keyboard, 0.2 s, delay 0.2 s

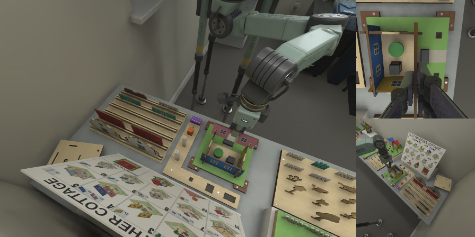R 180 483 272, 0 100 0, 43 0 90, 3. Base. Camera 621, 0 83 55, 100 1 0

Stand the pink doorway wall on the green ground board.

> f11 x3
